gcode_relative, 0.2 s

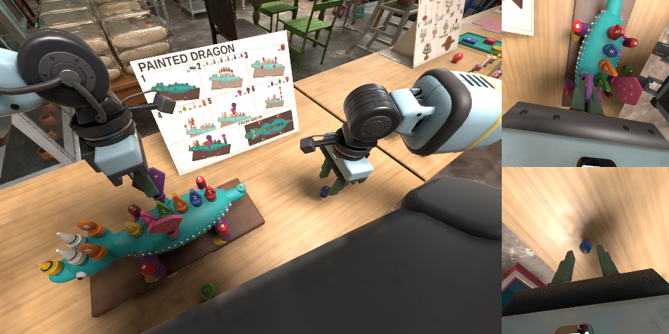R 365 -311 63, -1 0 -100, 98 -18 -1, 42. L 444 68 162, -16 -2 -99, -98 -11 17, 5. Base. Camera 199 -29 474, 56 -24 -80, -39 -92 0

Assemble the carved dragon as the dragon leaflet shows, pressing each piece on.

T1 G91 G1 X0.2 Y0.3 Z-21.2
T2 G91 G1 X-0.2 Y-0.2 Z-7.0 A0.0 B0.0 C0.0 S0.3
